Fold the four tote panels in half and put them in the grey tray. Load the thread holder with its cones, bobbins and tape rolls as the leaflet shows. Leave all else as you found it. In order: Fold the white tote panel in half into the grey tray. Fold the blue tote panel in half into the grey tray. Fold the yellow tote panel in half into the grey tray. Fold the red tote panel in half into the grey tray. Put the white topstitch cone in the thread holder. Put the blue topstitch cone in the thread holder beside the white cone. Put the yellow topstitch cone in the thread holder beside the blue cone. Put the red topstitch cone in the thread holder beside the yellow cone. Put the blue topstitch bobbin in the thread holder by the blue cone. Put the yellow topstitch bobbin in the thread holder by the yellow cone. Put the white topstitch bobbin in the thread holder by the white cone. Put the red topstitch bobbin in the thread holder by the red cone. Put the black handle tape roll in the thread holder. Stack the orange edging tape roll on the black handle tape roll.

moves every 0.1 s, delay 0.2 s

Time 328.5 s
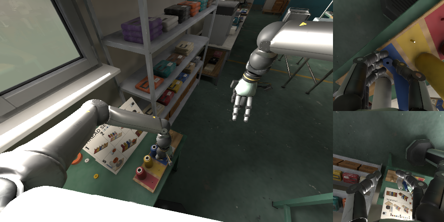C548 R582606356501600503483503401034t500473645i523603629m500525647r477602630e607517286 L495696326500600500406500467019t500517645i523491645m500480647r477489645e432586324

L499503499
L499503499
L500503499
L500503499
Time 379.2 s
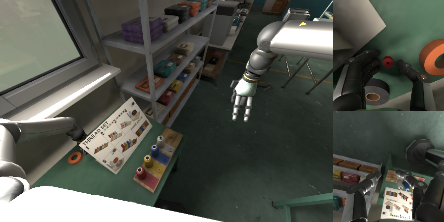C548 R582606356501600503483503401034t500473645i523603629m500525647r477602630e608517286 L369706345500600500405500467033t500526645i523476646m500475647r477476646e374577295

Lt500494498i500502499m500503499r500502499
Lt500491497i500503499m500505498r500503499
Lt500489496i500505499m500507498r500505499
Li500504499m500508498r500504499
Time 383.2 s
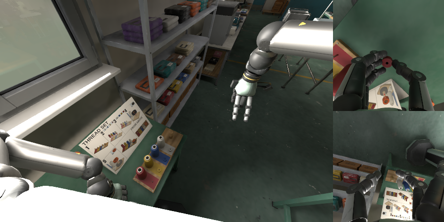C548 R582606357501600503483503401034t500473645i523603629m500525647r477602630e608517286 L442687273500600500405500468019t500516644i523488645m500479647r477488645e375582293

L540500507e551520536
L540502508e551517530
L540503513
L539504517
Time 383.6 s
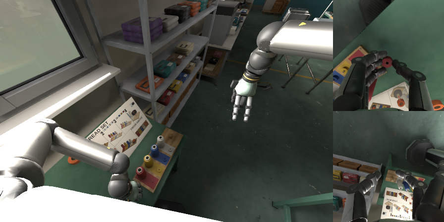C548 R582606356501600503483503401034t500473645i523603629m500525647r477602630e607517286 L459687276500600499406500467019t500517644i523488645m500479647r477488645e397592308

L533505522
L526506525
L521508526
L516509525
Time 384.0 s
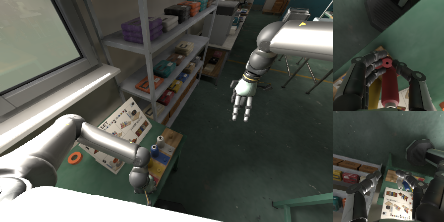C548 R582606356501600503483503401034t500473645i523603629m500525647r477602630e607517286 L474690285499600499406499467019t500517644i523488645m500479647r477488645e411595315

L512508521
L509506514e507498504
L504503507
hold
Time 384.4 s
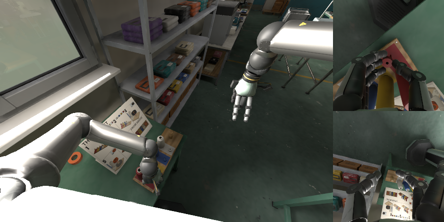C548 R582606356501600503483503401034t500473645i523603629m500525647r477602630e607517286 L480694294499600499406499467019t500517644i523488645m500479647r477488645e416594316

hold
hold
hold
hold
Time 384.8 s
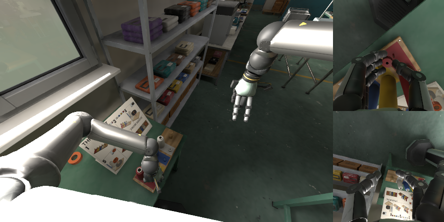C548 R582606356501600503483503401034t500473645i523603629m500525647r477602630e607517286 L480694295500600499406499467019t500517644i523488645m500479647r477488645e416594316

L499500499
hold
L499500499
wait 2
L496500497
L493500495
L492501494
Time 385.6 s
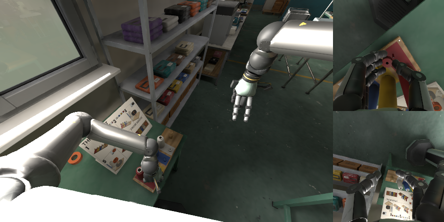C548 R582606356501600503483503401034t500473645i523603629m500525647r477602630e607517286 L480694295500600499406499467019t500517644i523488645m500479647r477488645e415594316

L493501494
L495502496
L497503498
L498502498
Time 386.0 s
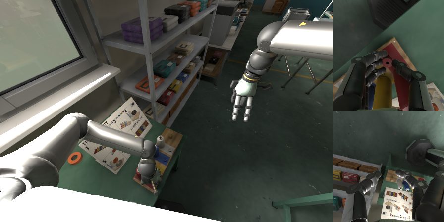C548 R582606356501600503483503401034t500473645i523603629m500525647r477602630e608517286 L477695293500600499406500467019t500517644i523488645m500479647r477488645e413595315

hold
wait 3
L500500499
L500502499
L500503499
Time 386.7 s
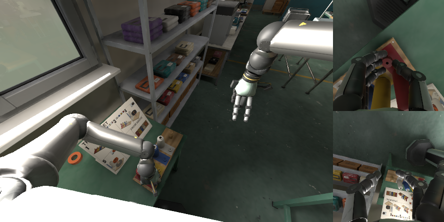C548 R582606356501600503483503401034t500473645i523603629m500525647r477602630e607517286 L477695293500600499406499467019t500517644i523488645m500479647r477488645e412595315

L500503499
L500503499
L500503499
L500503499
